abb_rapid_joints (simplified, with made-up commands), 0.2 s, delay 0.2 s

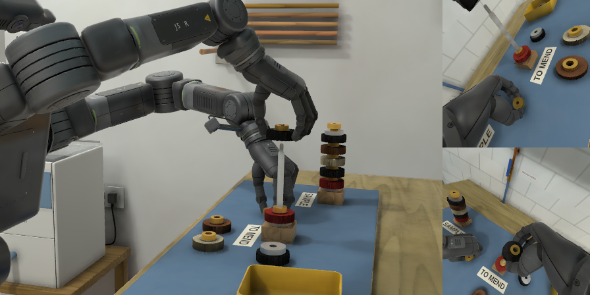R joints 128 3 -91 64 92 -69 62, 595 117 1082, -4 27 -96, 99 14 0, 47, tips 15 15 124, 21 77 126, 4 76 126, -12 71 121, -27 72 109. L joints 123 60 -111 102 98 -50 4, 554 245 897, 0 0 -100, -81 59 0, 21, tips 14 -28 124, 23 -64 125, 6 -64 125, -10 -43 56, -22 -42 51. Torso joints 173. Camera 766 -897 1233, -26 95 -18, 96 27 1
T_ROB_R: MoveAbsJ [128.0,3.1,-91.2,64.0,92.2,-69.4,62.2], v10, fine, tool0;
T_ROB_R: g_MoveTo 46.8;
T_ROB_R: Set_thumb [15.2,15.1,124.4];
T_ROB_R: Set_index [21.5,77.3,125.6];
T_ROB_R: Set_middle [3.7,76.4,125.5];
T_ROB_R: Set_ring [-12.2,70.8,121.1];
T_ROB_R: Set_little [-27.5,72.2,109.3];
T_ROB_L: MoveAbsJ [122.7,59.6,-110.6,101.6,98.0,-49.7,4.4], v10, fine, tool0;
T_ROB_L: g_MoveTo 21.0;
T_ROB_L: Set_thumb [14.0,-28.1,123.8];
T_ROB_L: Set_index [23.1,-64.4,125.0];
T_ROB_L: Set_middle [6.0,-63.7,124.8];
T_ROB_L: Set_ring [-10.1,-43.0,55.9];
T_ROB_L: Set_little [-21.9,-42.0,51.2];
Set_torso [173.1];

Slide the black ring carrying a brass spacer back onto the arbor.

T_ROB_R: MoveAbsJ [126.8,3.6,-91.7,65.4,91.0,-68.4,63.3], v60, fine, tool0;
T_ROB_R: g_MoveTo 32.1;
T_ROB_R: Set_thumb [16.1,29.9,122.3];
T_ROB_R: Set_index [21.0,67.7,124.4];
T_ROB_R: Set_middle [3.9,71.1,124.4];
T_ROB_R: Set_ring [-12.2,70.9,121.1];
T_ROB_R: Set_little [-27.4,72.0,109.3];
T_ROB_L: MoveAbsJ [122.6,59.6,-110.7,101.6,97.9,-49.7,4.5], v10, fine, tool0;
T_ROB_L: g_MoveTo 5.5;
T_ROB_L: Set_thumb [16.2,-43.1,119.9];
T_ROB_L: Set_index [21.6,-53.6,121.9];
T_ROB_L: Set_middle [5.9,-59.9,123.1];
T_ROB_L: Set_ring [-10.2,-43.2,55.7];
T_ROB_L: Set_little [-21.3,-41.3,51.4];
